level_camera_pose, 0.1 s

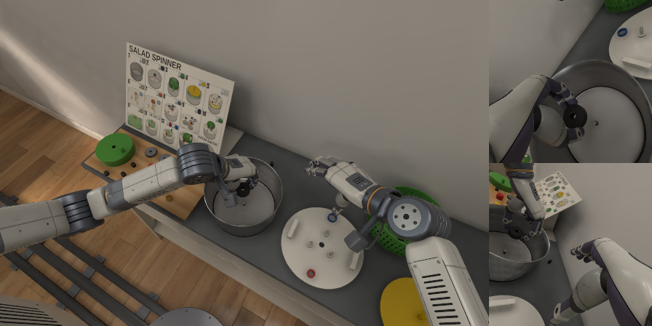R 174 556 291, -17 94 30, -48 -34 81, 96, tips 15 -12 123, 21 106 124, 4 106 125, -13 107 122, -28 104 102. L -20 645 345, -1 100 -1, -81 -1 -59, 35, tips 15 -21 125, 24 -70 125, 6 -70 125, -10 -42 56, -22 -41 51. Base. Camera 753, -2 83 55, 100 2 0
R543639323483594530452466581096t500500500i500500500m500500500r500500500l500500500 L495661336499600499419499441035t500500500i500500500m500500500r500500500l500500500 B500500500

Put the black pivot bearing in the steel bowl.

L495671336500600499419500441020t502483497i499509498m500508498r500500501l501501501
